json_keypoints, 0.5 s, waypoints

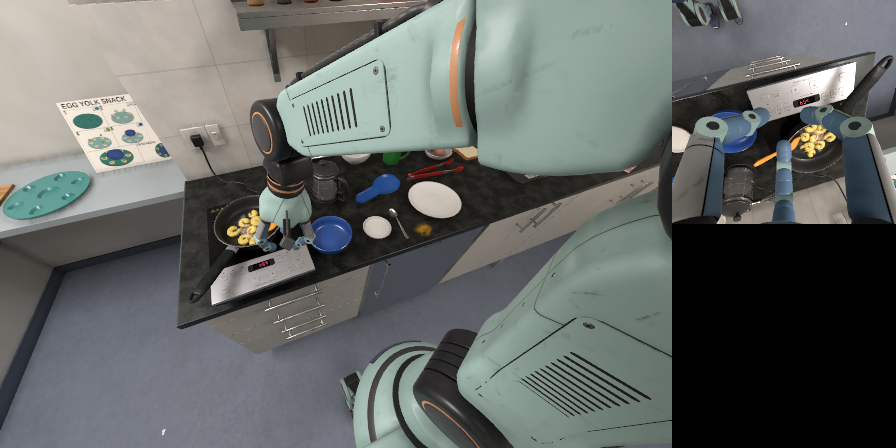R 336 193 246, 4 19 -98, 65 74 17, 40, tips 0 -26 147, 25 14 147, -25 14 147. Base. Head -20 52. Camera 40 184 646, 58 -21 -78, -34 -94 0
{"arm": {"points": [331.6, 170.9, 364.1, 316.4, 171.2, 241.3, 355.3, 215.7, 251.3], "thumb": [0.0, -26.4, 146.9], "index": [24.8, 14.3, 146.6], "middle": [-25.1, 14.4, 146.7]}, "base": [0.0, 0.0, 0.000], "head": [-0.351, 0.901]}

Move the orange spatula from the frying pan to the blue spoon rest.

{"arm": {"points": [360.9, 138.3, 368.5, 356.2, 173.4, 251.3, 396.0, 196.4, 266.7], "thumb": [0.0, -21.4, 145.3], "index": [19.6, 11.5, 145.1], "middle": [-19.3, 11.3, 145.1]}, "base": [-0.1, -0.1, 0.000]}
